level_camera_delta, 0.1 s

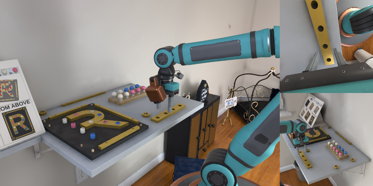R 109 393 915, 0 100 0, 76 0 -65, 48. Camera 437, 0 33 94, 100 -1 0

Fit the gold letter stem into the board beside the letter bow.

R500507500
